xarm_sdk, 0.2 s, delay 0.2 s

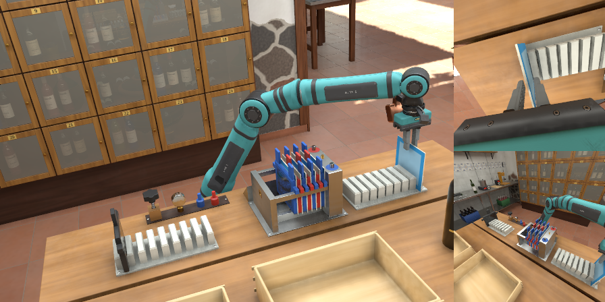R 429 738 1054, 0 0 -100, 20 -98 0, 20. Base. Camera 1771 101 1829, -89 1 -46, 7 99 -12
arm.set_servo_cartesian([429.0, 737.9, 1054.0, -179.9, -0.1, 11.7])
arm.set_gripper_position(151)
base.move(0.0, 0.0, 0.0)

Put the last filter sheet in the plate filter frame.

arm.set_servo_cartesian([429.2, 737.4, 1050.6, -179.8, -0.1, 11.5])
base.move(0.0, -0.1, 0.0)
